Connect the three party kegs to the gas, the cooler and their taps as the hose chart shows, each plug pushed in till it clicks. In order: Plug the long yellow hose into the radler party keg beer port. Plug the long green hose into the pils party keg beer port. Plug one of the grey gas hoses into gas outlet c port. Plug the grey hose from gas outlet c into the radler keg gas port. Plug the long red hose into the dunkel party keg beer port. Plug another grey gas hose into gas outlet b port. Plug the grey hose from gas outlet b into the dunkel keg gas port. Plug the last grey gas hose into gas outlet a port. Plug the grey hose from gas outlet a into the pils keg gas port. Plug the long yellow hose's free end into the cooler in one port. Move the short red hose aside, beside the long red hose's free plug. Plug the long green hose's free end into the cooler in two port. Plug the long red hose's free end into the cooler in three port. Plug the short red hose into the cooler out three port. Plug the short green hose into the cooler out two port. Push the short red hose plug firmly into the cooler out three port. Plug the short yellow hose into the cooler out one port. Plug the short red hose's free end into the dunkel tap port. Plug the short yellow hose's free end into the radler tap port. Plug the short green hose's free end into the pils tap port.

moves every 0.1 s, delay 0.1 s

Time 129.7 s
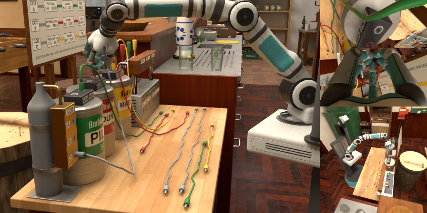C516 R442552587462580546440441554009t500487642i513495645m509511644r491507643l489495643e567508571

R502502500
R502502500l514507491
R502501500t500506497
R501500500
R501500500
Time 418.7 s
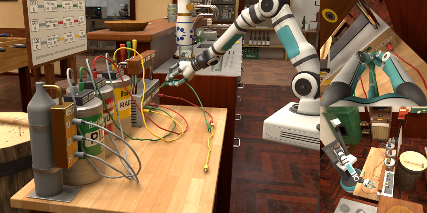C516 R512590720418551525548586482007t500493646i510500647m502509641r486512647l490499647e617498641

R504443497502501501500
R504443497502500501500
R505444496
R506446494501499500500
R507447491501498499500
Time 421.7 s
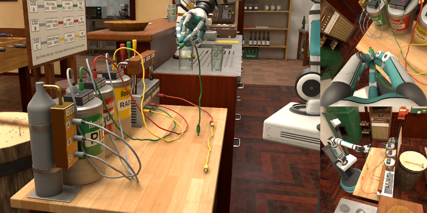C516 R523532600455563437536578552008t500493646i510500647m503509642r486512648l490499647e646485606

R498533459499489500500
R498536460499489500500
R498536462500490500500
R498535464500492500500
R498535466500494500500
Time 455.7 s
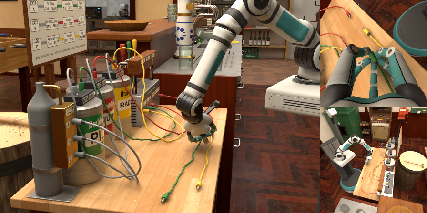C516 R543622599529569567473573437025t500475647i516496644m510516645r490515645l485497644e579495578

Rt500499500m501501500r499501500l498500500
Rt500497500i503499500m502503500r498503500l497499500
Rt500494500i509496501m505507501r495507501l490496501
Rt500493500i512495502m507509501r493509502l488495502
Rt500496500i510495502l489495502
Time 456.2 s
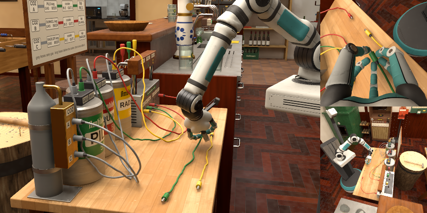C516 R543620599529568567473573437033t500471647i520495644m513519645r488519645l481496645e580493578

Ri507497501r496504501
Rl496498500
R500495501496500502500r498501500l498499500
R499490501490500504500r499501500
R499486501486500506500m501501500
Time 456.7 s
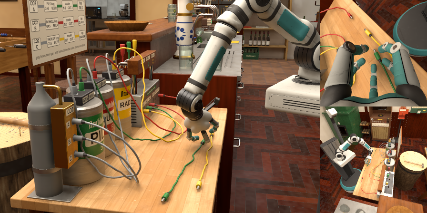C516 R543619599528570566473571436048t500467647i530490646m518526646r482525647l470491646e580492579

R500486502483500506500
R501488502482500507500
R502490503483501507500
R503492503483500507500
R503493502483500507500
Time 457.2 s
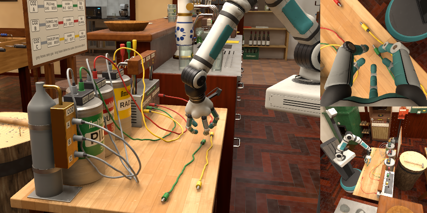C516 R542614599519589542465546418049t500467647i531490646m519527646r481526647l469490646e591477590

R503495502484500507500
R503497502485500507500
R504503503488500506500
R504508503491500505500
R502512502495500503500
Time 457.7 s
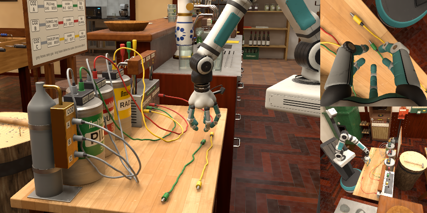C516 R543613599507599515461516409049t500467647i531490646m519527646r481526647l469490646e599470599

R502514502498500501500
R502512502
R502508502
R501504501
R501502500
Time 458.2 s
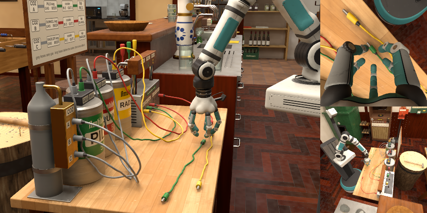C516 R543620600504599510461511409049t500467647i531490646m519527646r481526647l469490646e596472600

R501500500
hold
hold
R501501500
R500509500500499500500
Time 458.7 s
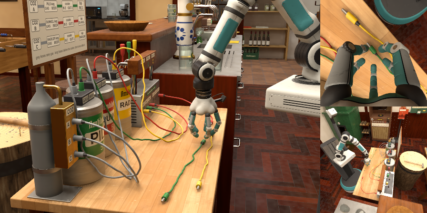C516 R543620600504599510461511409049t500467647i531490646m519527646r481526647l469490646e596472600

R500517500500498500500
R500518500500498500500
R501515500
R501510500
R501507500
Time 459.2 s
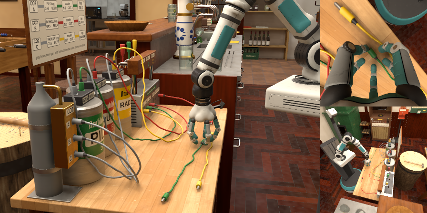C516 R543628600504599511463511408049t500467647i531490646m519527646r481526647l469490646e590477599

R501504500t500501499
Rt500503499i499500500m500499500r501499500l501500500
Rt500507500i496501500m498496500r503496500l504501500
Rt500510500i492502500m495494500r505493500l508502500
R501502500t500511500i490503500m494492500l510503500
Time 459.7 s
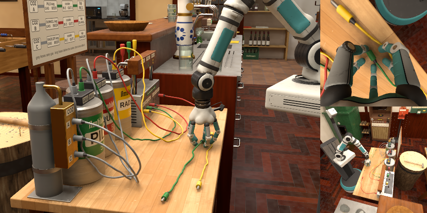C516 R543629600504599511463512408047t500468647i530491646m519526646r482525647l470491646e589478599

R501503499500500500500t500507499i496501500m497496500l504501500
R501504499500500500500t500509499i496501500m497496500r503496500l504501500
R501504499500500500500t500505498i497501499m498498499r502497499l503501499
R501504499501500500500t500507497i494502497m497495497r504495497l506502497
R501505499501500500500t500508497i494502497m497495497r504495497l506502497
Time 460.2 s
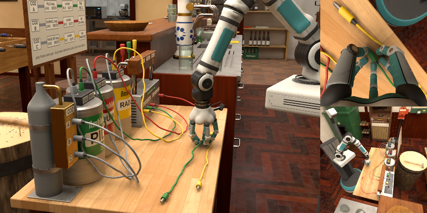C516 R543629600505599513463514408031t500474648i521493646m513518646r487518647l479493646e588478598

R501504499500500500500r503496498
hold
Rm499499500
hold
R501503499499500500500t500507498i500500501r501498499l500500501
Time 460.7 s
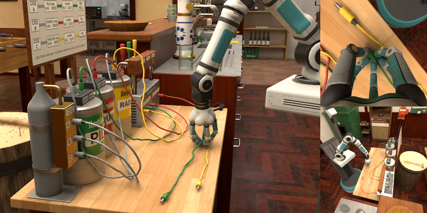C516 R543629600506599516464517408027t500474647i516495644m511515644r489516645l484495644e588479597

R501503498505500498500t500506498i501500501m499500500r501499500l499500501
R500503497511500495500i502499501m500501500l498499501
R500501496515500494500t500504498i502499501m501501501r499500500
R501500497516500494500r500501501
R501500497516500494500l499500501
